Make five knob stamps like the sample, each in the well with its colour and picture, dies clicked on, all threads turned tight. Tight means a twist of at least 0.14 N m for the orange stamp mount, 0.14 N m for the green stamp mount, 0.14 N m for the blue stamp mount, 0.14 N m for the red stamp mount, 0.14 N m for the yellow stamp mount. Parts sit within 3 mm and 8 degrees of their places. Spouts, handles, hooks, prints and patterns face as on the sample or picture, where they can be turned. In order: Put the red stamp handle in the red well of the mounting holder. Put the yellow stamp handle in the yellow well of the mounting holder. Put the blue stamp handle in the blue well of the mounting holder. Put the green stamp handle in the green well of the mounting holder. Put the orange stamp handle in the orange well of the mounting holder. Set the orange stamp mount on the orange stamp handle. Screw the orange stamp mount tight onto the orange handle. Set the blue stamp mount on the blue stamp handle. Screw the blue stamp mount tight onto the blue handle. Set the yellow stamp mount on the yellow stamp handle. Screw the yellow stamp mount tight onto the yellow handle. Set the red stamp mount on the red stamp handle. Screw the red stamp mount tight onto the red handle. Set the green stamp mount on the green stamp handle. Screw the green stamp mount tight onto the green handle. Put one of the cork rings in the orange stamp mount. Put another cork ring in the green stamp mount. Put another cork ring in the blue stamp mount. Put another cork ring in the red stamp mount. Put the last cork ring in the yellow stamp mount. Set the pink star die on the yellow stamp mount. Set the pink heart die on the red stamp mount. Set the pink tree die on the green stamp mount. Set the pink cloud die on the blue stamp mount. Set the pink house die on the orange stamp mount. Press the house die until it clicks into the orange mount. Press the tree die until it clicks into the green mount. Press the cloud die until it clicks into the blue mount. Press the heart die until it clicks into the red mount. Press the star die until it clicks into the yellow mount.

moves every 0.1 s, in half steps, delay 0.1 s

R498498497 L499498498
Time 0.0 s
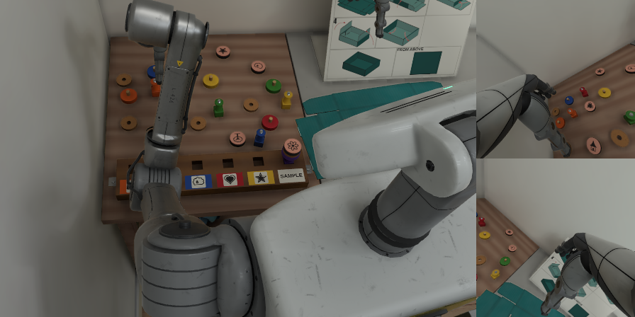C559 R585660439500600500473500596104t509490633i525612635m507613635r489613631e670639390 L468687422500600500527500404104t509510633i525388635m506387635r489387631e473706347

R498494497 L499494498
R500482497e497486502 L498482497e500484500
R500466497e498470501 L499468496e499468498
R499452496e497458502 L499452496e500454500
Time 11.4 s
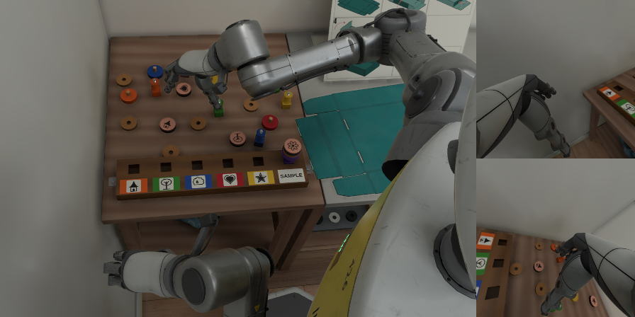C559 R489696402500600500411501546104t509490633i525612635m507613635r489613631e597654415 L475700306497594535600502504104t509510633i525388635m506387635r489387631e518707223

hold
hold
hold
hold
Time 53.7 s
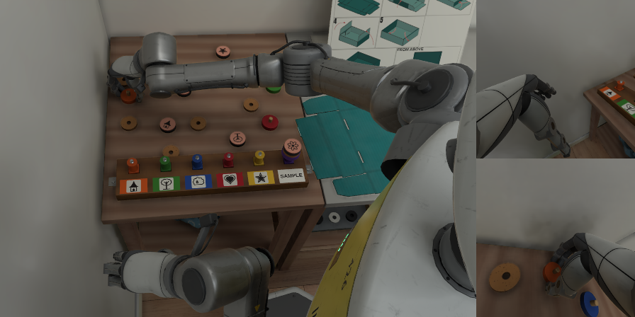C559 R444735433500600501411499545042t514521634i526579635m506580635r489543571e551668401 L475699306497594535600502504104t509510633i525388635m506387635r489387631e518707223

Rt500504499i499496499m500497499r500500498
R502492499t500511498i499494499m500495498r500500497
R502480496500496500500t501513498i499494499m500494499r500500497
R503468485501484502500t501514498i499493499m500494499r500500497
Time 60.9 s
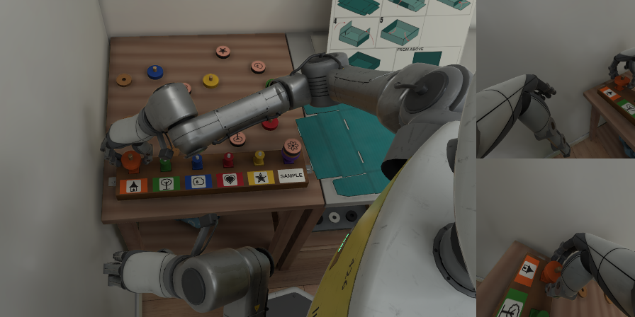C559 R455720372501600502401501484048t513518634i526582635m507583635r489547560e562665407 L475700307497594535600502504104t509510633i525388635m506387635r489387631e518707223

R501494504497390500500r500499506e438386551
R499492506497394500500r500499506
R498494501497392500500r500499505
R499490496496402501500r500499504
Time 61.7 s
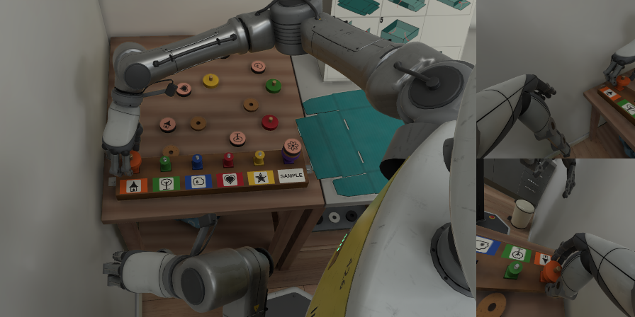C559 R455719373499600500473500404048t513518634i526583635m507583635r489544571e542646411 L475700307497594535600502504104t509510633i525388635m506387635r489387631e519707223

Rt500502500i500498500m500498500
R500498500500504500500t501505500i500495500m500495500
R502500499500506500500
R502498499500508500500t501504500i500495500m500495500
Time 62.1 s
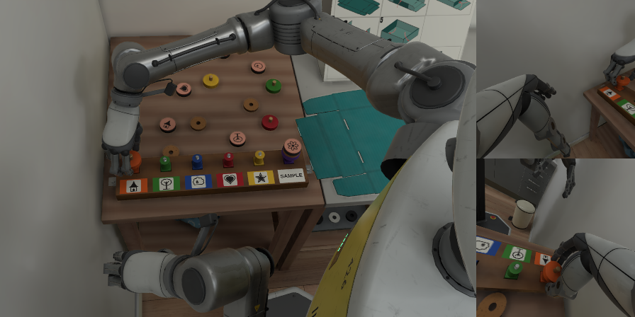C559 R455719373500600500472500404042t514521634i526580635m507580635r489544571e542646411 L475700307497594535600502504104t509510633i525388635m506387635r489387631e519707223

R503498498500520500500t500501500i500499500m500499500
R502500499502556499500t500509499i499496499m500496499r500500498
R502500499502590499500t501518496i499493498m500493497r500500497
R503498495500604503500t502521495i498490498m500491497r500500497e581560500
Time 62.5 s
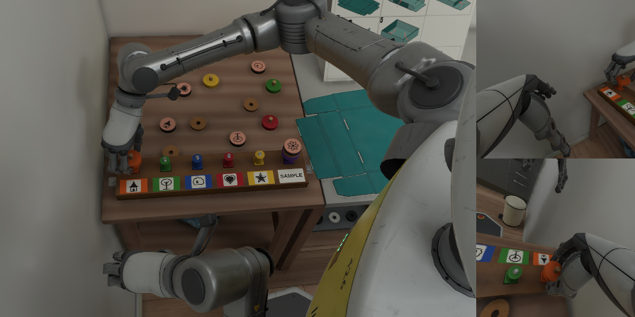C559 R455719373501600501447501415039t514523634i526579635m507578635r489544570e550647414 L475700307497594535600502504104t509510633i525388635m506387635r489387631e519707223

R504498492500604503500t501519495i498489498r500500497e579598474
R502498493500608503500t501520495i498487497m500490497r500500497e564616449
R499498496502610503500t501519495r500500497
R498498494502610503500t501519495r500500497
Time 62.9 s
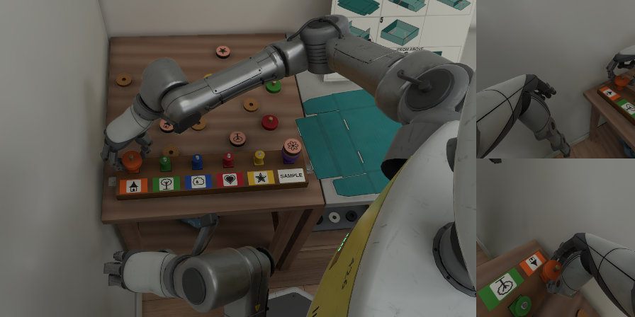C559 R456719373501600500403501475037t514525634i526578635m507578635r489544566e563667406 L475699307497594535600502504104t509510633i525388635m506387635r489387631e518707223

R498498494502612503500t501520495i499488498r500501497
R499498496501612502500t501520495m499491498r500501497
R499500498503612500500t501520495r500501497
R498500497504610499500t501520495r500501498e431554394
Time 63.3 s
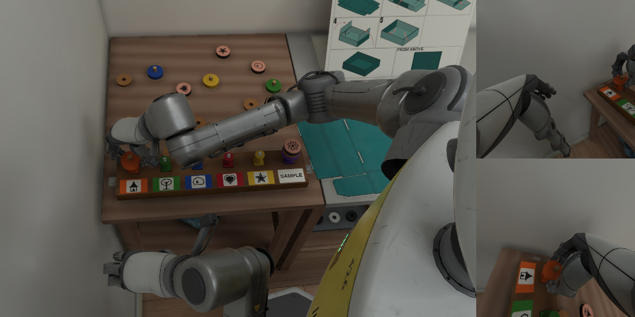C559 R455719372500600499409501542037t514524634i526578635m507577635r489545563e561682391 L475700307497594535600502504104t509510633i525388635m506387635r489387631e518707223

R499498496504604499500t501520495r500501498
R499498496504576499500t501521495r500501499
R500498497502544499500t501521495
R502498499502520499500t501520495
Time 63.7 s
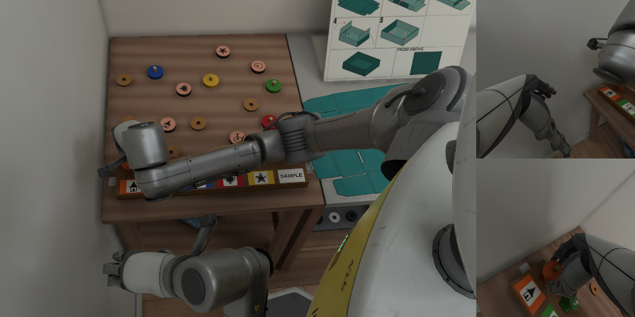C559 R455719372500600500460500592037t514524634i526578635m506577635r489546560e548691370 L475700306497594535600502504104t509510633i525388635m506387635r489387631e518707223

Rt501520495
Rt500514497i499492498m500495498
Rt500514497
Rt500514497
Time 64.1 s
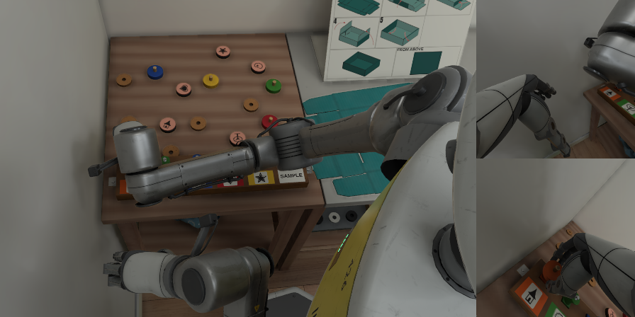C559 R455719372500600500465500594037t514524634i526578635m506577635r489546560e547691369 L475700307497594535600502504104t509510633i525388635m506387635r489387631e518707223

Rt500514497
Rt500514497
Rt500514497
R503496500t499514497
Rt499514497
Rt499514497
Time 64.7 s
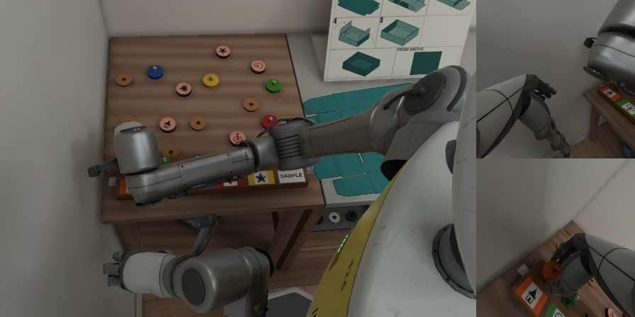C559 R455719372500600500465500594038t514524634i526578635m506577635r489546560e547691369 L475700306497594535600502504104t509510633i525388635m506387635r489387631e518707223

Rt499514498
R502498499500498500500t500506499i499496499m500497499
R502498499500496500500t500500499i500501500m500501500
R502498499500466500500t500500499e523490538
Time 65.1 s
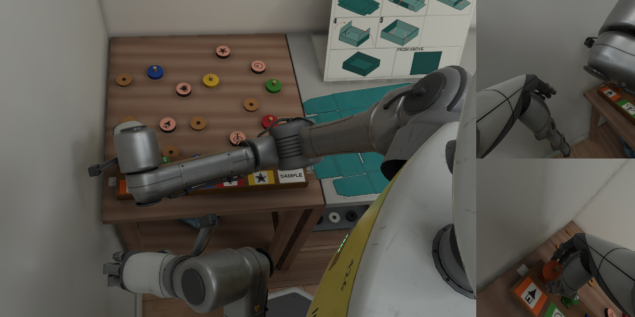C559 R455719372500600500464500593038t514523634i526578635m506577635r489546560e547691369 L475700306497594535600502504104t509510633i525388635m506387635r489387631e518707223

R502498499501424502500t500499500i500501500m500501500
R504500502500394500500i500501500m500501500
R504498502500386500500t500499500i500502500m500502500e568444612
R503496500498384501500t500498500i500503500m500503500
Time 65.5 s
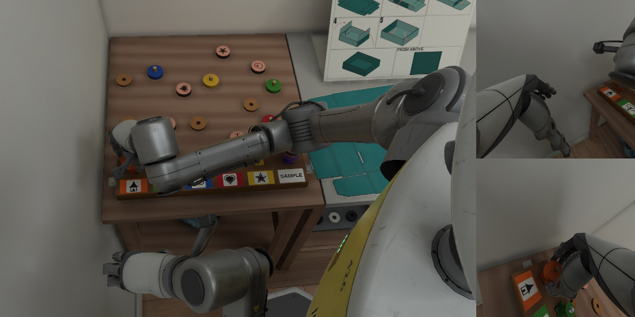C559 R455719372501600501427500568042t514521634i526579635m506579635r489546560e556688382 L475700306497594535600502504104t509510633i525388635m506387635r489387631e518707223

R502496499498382501500
R504498499497382500500
R503496500497384500500i500501500m500501500r500499504
R501494502496386501500t500499500r500497507
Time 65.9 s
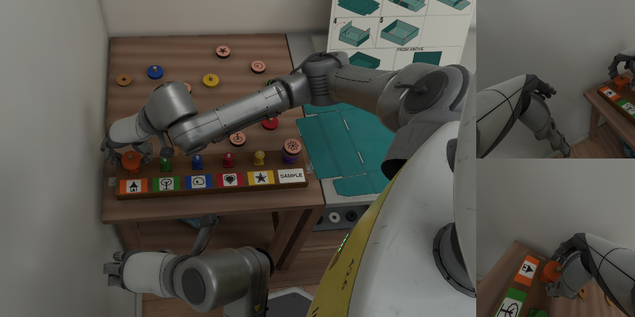C559 R455720372501600502400501492047t513519634i526582635m506582635r489546560e563671403 L475700307497594535600502504104t509510633i525388635m506387635r489387631e518707223

R500494503496390501500r500497507
R500494503497394500500m500501500r500499506
R498494501499392498500r500500504
R499492496496406498500
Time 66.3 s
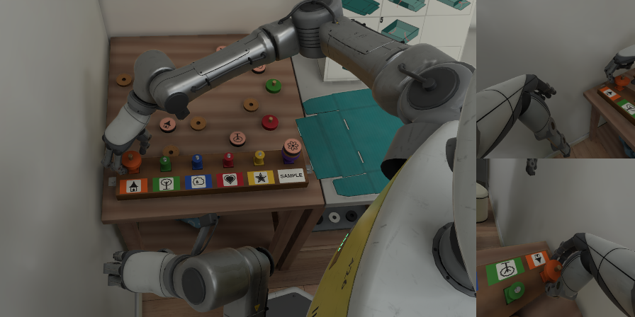C559 R456720374500600502442501418048t513519634i526583635m506583635r489543569e548646413 L475700307497594535600502504104t509510633i525388635m506387635r489387631e518707223

R501492494494444499500
R502494496r500500501
hold
hold
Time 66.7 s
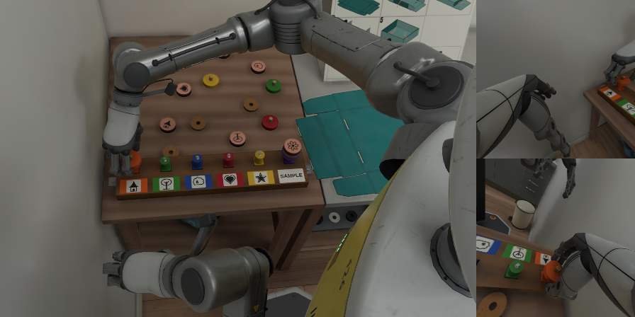C559 R455719373499600500473499404048t513519634i526583635m506583635r489543571e542645411 L475700307497594535600502504104t509510633i525388635m506387635r489387631e519707223

R500498497502504499500t500501500i500499500m501499500
R500500497502506499500t501504500i500495500m501496500
R502500499500508500500
R502498499500514500500t501504500i500495500m500496500
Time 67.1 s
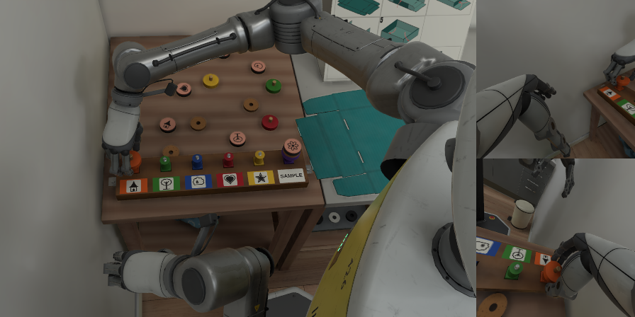C559 R455719373500600500471500404046t514520634i526582635m507582635r489543571e542645411 L475700307497594535600502504104t509510633i525388635m506387635r489387631e519707223

R502498499503548500500t501503500i500496500m500496500
R502500499503584500500t500506499i499497499m499497499r500500499
R505500496501602502500t501514497i499494498m499494498r500500497e582554504
R503498495500606503500t501521495i498491498m499491497e582594478
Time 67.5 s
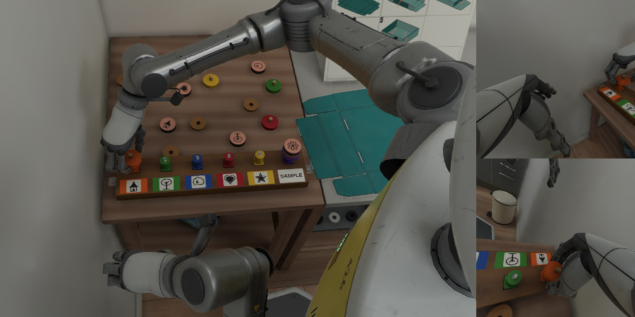C559 R455719373501600501435502424040t514522634i526578635m507579635r489543571e553649414 L475700307497594535600502504104t509510633i525388635m506387635r489387631e519707223

R501498494498608504500t501520496r500500497
R499496496501610504500t501520496i499489498m500489497r500500497
R498498494502610503500t501519496i499489498r500500497
R498498494501612502500t501519495r500500497
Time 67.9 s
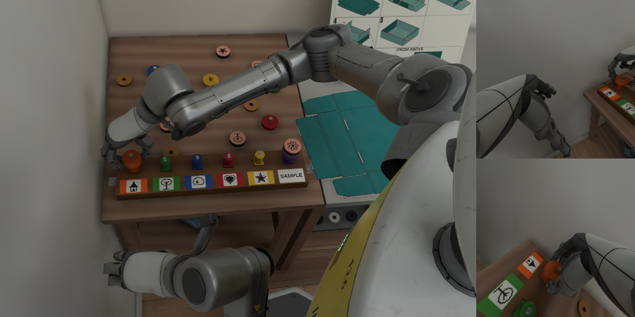C559 R456719373501600500402501480038t514524634i526577635m506579635r489543567e563665407 L475700307497594535600502504104t509510633i525388635m506387635r489387631e518707223

R499498496501612502500t501520495r500501497
R499498498503612500500t501520495m500490497r500501497
R499498498504610499500t501520495r500501497
R498498497504608499500t501520495r500501498
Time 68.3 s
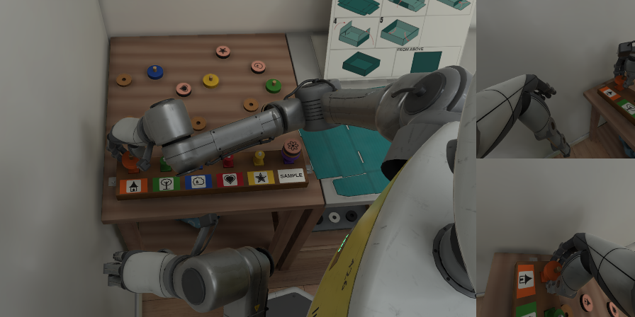C559 R455719373500600499417501555037t514524634i526577635m506578635r489544563e559685387 L475700307497594535600502504104t509510633i525388635m506387635r489387631e518707223

R499498496504582499500t501520495
R500498497504550499500t500520495r500502499e458508454
R502498499503524500500t500520495
Rt500520495
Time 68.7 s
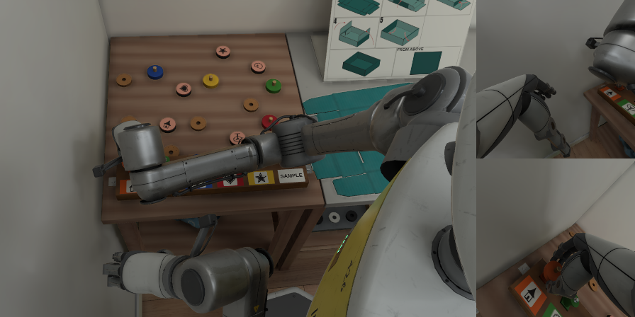C559 R455719372500600500463500593037t514524634i526576635m507578635r489546561e547691370 L475700306497594535600502504104t509510633i525388635m506387635r489387631e518707223

Rt500520495
Rt500520495
Rt500516496i498492498m500492498
R502498499502498499500t500506499i499497499m500497499
R502498499502490499500t500499500i500501500m500501500
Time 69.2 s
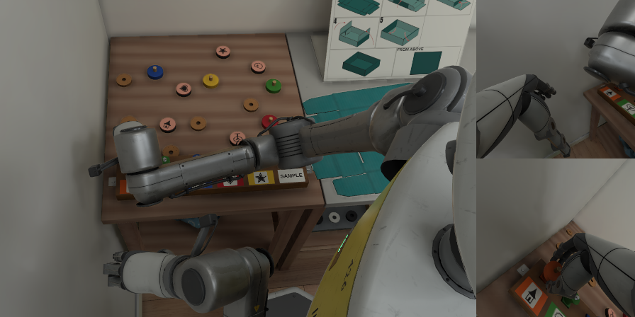C559 R455719372500600500464500593038t514524634i526577635m507578635r489547560e547691370 L475700306497594535600502504104t509510633i525388635m506387635r489387631e518707223

R501498502500454500500
R503498500500414500500i500501500m500501500e561474587
R506498501500390500500t500499500i500501500m500501500
R506498501498384501500t500498500i500503500m500503500
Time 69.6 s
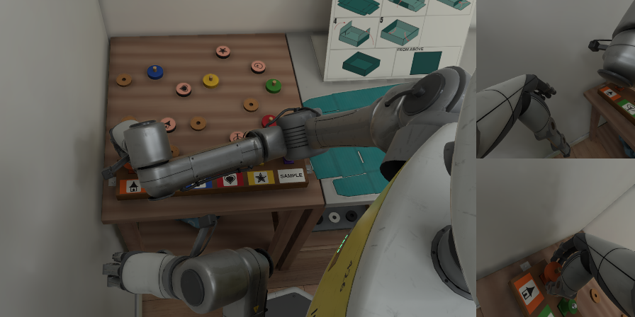C559 R455719372501600501430500571042t514521634i526579635m507580635r489547560e557686384 L475700306497594535600502504104t509510633i525388635m506387635r489387631e518707223

R504498499497384502500t500497500i500503500e551422610
R503496498497382502500
R502496499497382500500i500502500r500498504
R501496502497384500500r500497507
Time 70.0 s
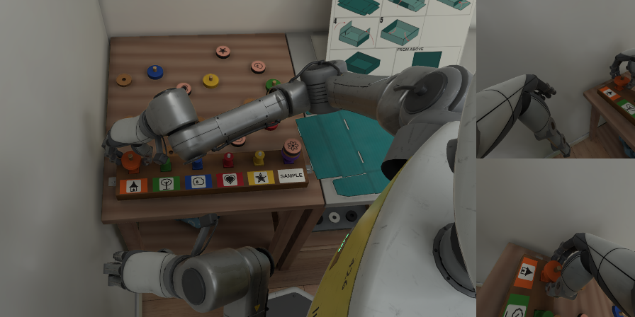C559 R455720372500600502400501496047t513519634i526582635m507583635r489547561e563668405 L475700307497594535600502504104t509510633i525388635m506387635r489387631e518707223

R501496502497388500500r500497507e450378565
R501494504497392500500r500499506
R498494501496394498500r500500504
R499492498496392498500
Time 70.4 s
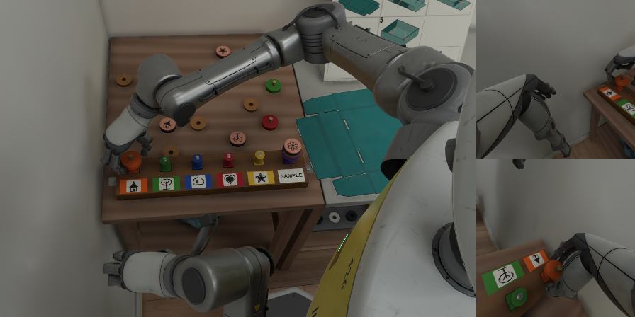C559 R456720374500600502432502426048t513519634i526583635m507583635r489543569e551647414 L475700307497594535600502504104t509510633i525388635m506387635r489387631e518707223

R499492493496416498500
R499492493497458500500
hold
Rr500500501
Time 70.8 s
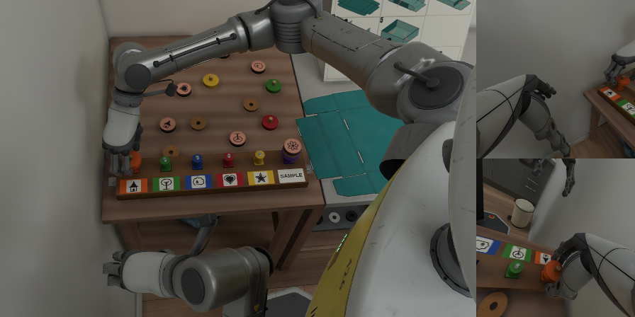C559 R455719373499600501473500404048t513519634i526583635m507583635r489544571e542645411 L475700307497594535600502504104t509510633i525388635m506387635r489387631e518707223

hold
hold
hold
R500498497
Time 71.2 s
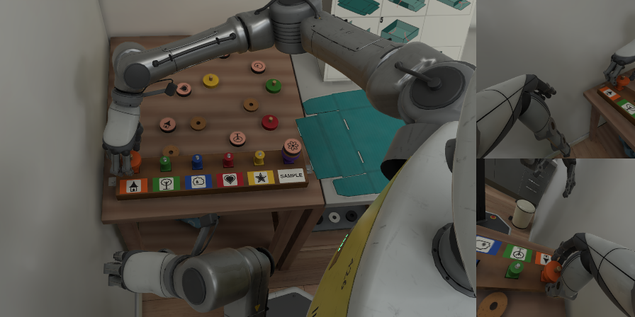C559 R455719373500600500473500404048t513519634i526583635m507583635r489544572e542645411 L475700307497594535600502504104t509510633i525388635m506387635r489387631e518707223

R500498497
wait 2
R500498497500502500500t500502500i499498500m500498500
R500498497500504500500t501505500i499495500m500495500
R502498499500506500500
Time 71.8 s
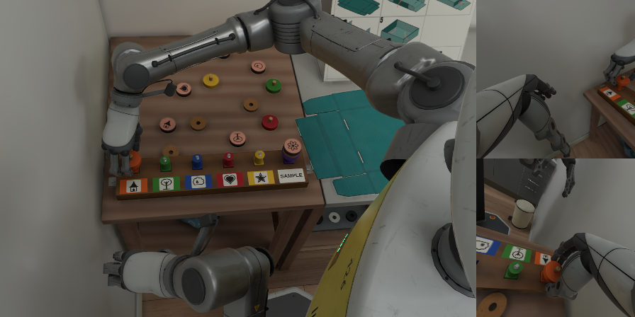C559 R455719373500600500472500404046t513519634i526582635m506582635r489544572e542645411 L475700307497594535600502504104t509510633i525388635m506387635r489387631e518707223

R503498498500514500500i500496500m500496500
R503500498500550500500i500499500m500499500
R503500498500586500500t500510499i500495499m500496499r500500498e568522518
R503498498501604502500t501518496i499492498m500492497r500500497e585560501
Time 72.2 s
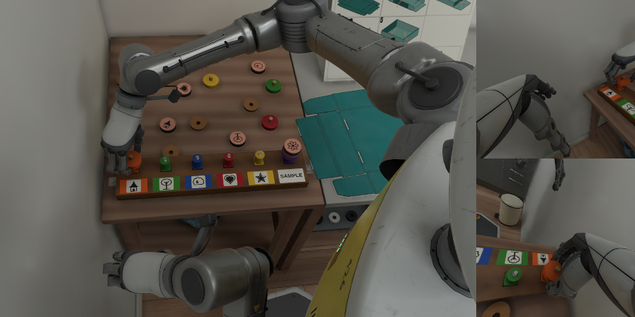C559 R455720373501600501442501419040t514523634i526579635m507579635r489544571e549647414 L475700307497594535600502504104t509510633i525388635m506387635r489387631e518707223

R503496495500608503500t501520495i499490498m500490497r500500497
R501496492500610503500t501521495i499488498m500489497r500500497e565608454
R499498493501612504500t501520495r500500497
R498498494502612503500t501520495r500500497
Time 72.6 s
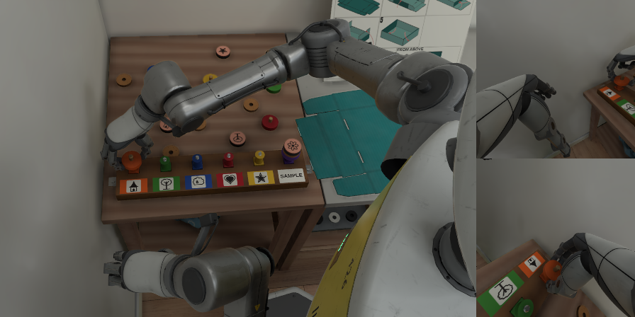C559 R455719372501600500402501482037t514524634i526578635m507578635r489544567e563667406 L475700307497594535600502504104t509510633i525388635m506387635r489387631e518707223

R498498497504612502500t501520495r500500497
R498498497503612500500t501520495r500501497
R499500496503612500500t501520495r500501497
R499500496503612500500t501520495r500501497e435556396
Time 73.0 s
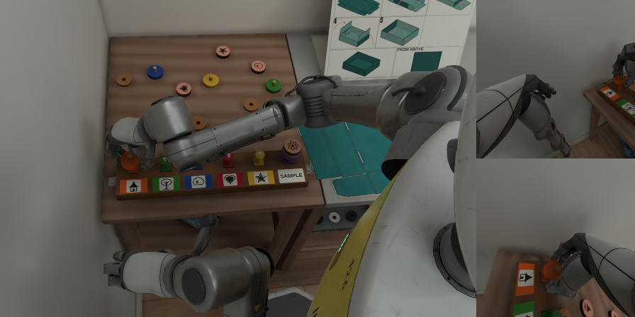C559 R455719373500600499413501549037t514524634i526577635m507577635r489544564e561682391 L475700307497594535600502504104t509510633i525388635m506387635r489387631e518707223

R499498496503606500500t501520495
R499496496504578499500t501521495r500501498
R500498497503548498500t502521495
R502498499502522499500t502521495r500502499
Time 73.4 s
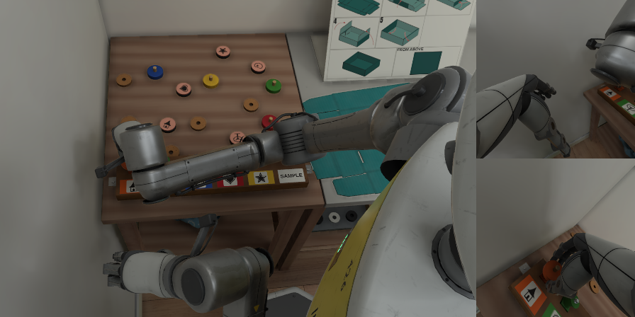C559 R455720372500600500461500592037t514524634i526577635m507577635r489546561e548691370 L475700306497594535600502504104t509510633i525388635m506387635r489387631e518707223

Rt502521495
Rt502521495
Rt502521495
Rt502521495
Rt502521495
Rt502521495
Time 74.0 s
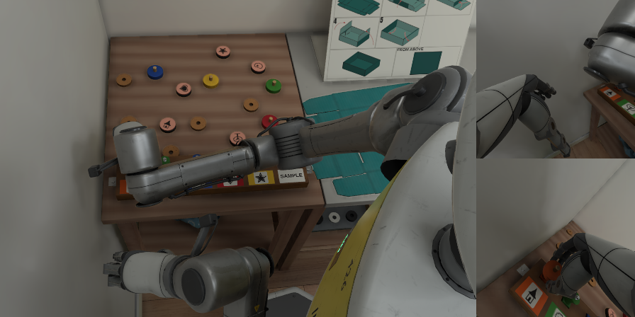C559 R455720372500600500464500593037t514524634i526577635m507577635r489547560e547691369 L475700307497594535600502504104t509510633i525388635m506387635r489387631e518707223

Rt502521495
Rt502521495
Rt502521495
Rt502521495
Rt502521495
Rt501510498i499494499m500495499
R502496499500496500500t500501500i500499500m500499500
R503496500500470500500t500499500i500501500m500501500
R503498500500428500500e550480573
R503500500500398500500t500500499i500501500m500501500
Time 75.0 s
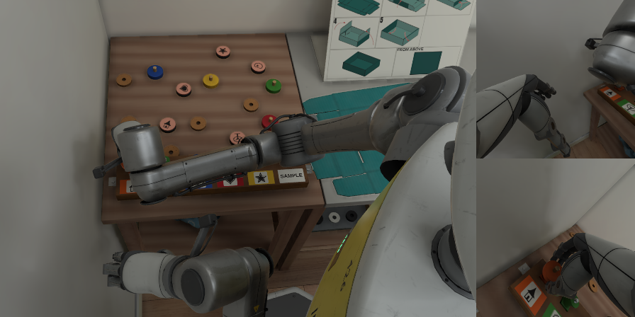C559 R455719372501600500451500587041t514522634i526579636m507578635r489547560e549691371 L475700306497594535600502504104t509510633i525388635m506387635r489387631e518707223

R504498502500384500500i500501500m500501500e569444613
R504498499498382501500t499497500i500504500m500504500
R504496499497382502500m500504500
R503496500496384501500m500503500
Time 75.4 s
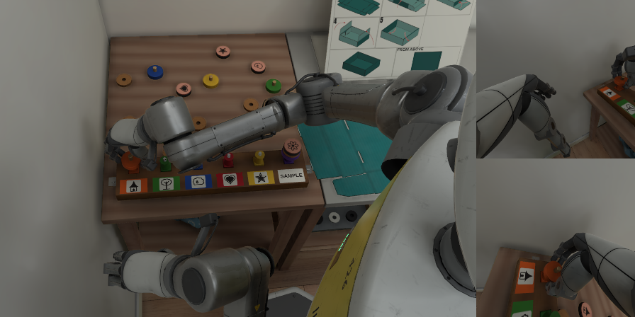C559 R455720372501600502403501525045t514520633i526582636m507581635r489547560e561681392 L475700307497594535600502504104t509510633i525388635m506387635r489387631e518707223

R503496500497384500500r500498504
R501496502497386500500r500499505
R501496504497390500500i499500500r500499506
R498494504497394500500r500499506
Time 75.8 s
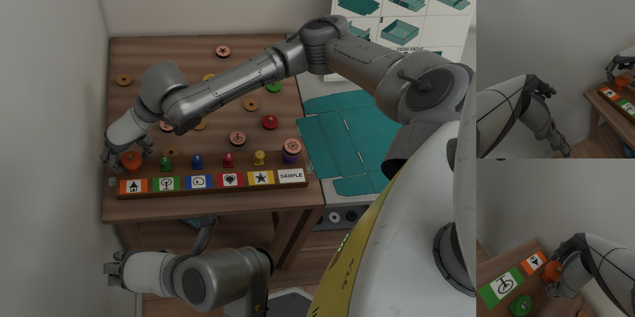C559 R456720373501600502421502439049t513518634i526583636m507583635r489546565e556653413 L475700307497594535600502504104t509510633i525388635m506387635r489387631e518707223

R498492501497392500500r500499505
R499492496496402498500r500498504
R501492494496440498500
R502494496497478500500
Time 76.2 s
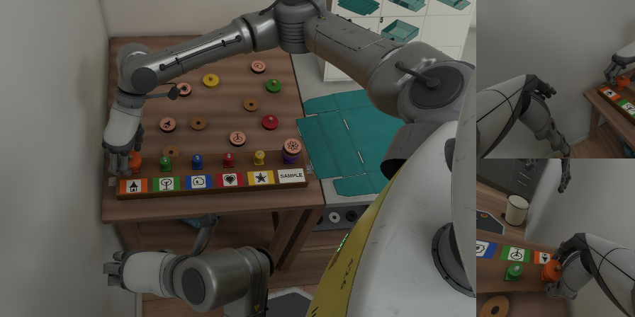C559 R455720373500600501470501405049t513518634i525583636m507583635r489544570e544646412 L475700307497594535600502504104t509510633i525388635m506387635r489387631e518707223

R503496498
hold
hold
hold
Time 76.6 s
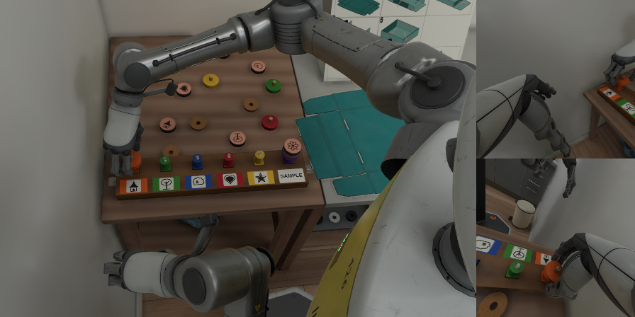C559 R456719373499600500473500404049t513518634i525583636m507583635r489543571e542645411 L475700307497594535600502504104t509510633i525388635m506387635r489387631e519707223

hold
R500498497
hold
R500498497
hold
Ri500499500m500499500
R500498497500502500500t501504500i500495500m500496500
R500498497500504500500t501505500i500494500m500495500
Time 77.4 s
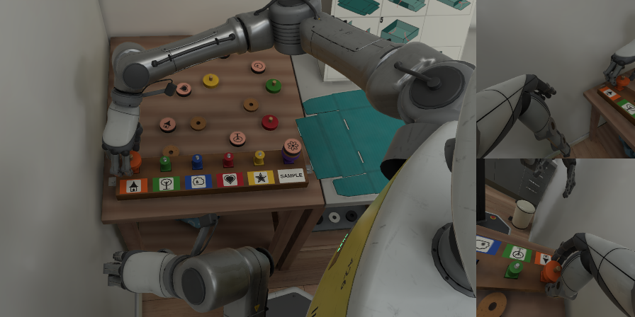C559 R455720373500600500473500404048t513518634i525583636m507583635r489543571e542646411 L475700307497594535600502504104t509510633i525388635m506387635r489387631e519707223

R502498499500506500500i500494500m500495500
R502498499500510500500t500499500i500499500m500496500
R502500499502538499500t500505499i500497499m500498499
R503500498502576499500t501514497i499493498m500495498r500500497
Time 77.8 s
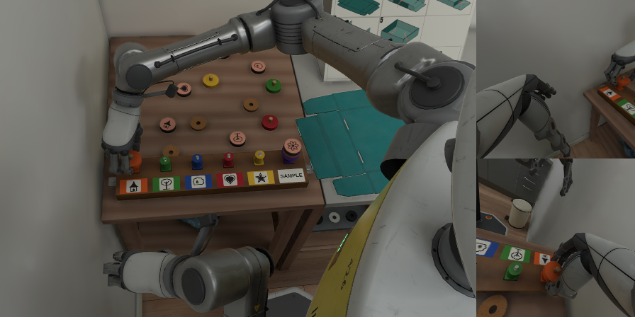C559 R455720373500600500461500408041t514521634i526578636m507578635r489543571e544646412 L475700307497594535600502504104t509510633i525388635m506387635r489387631e519707223

R505498496501600502500t502523495i499489497m500492497e581546510
R505496493500608503500t501520496r500500497e586584486
R502498493500610503500t501520496i499487498m500491498r500500497e571606461
R499498493500610503500t501519496r500500497
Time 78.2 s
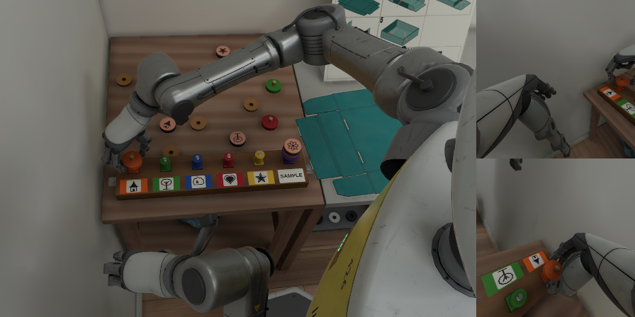C559 R456720373501600500414501449037t514524634i526578635m507577635r489543568e557654413 L475699307497594535600502504104t509510633i525388635m506387635r489387631e518707223

R498498494502612503500t501519496r500500497
R499498496502612503500t501520495i498488497r500501497
R499498496502612503500t501520495r500501497
R499498496503612500500t501521495r500501497
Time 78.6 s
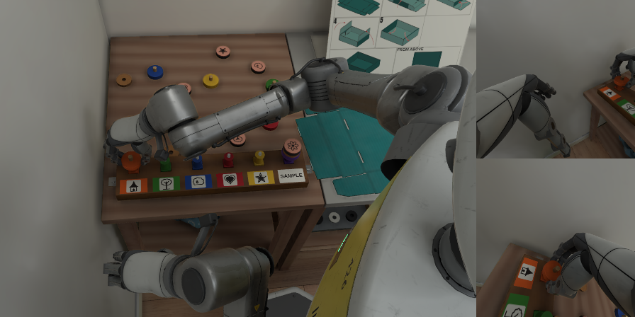C559 R455720373500600499406500534037t514523634i526577636m507576635r489544563e562680394 L475700307497594535600502504104t509510633i525388635m506387635r489387631e518707223

R499498496503612500500t501521495r500501498
R499498496503610500500t501521495e426544393
R499498496503588498500t501521495r500502499
R499498496503556498500t501521495
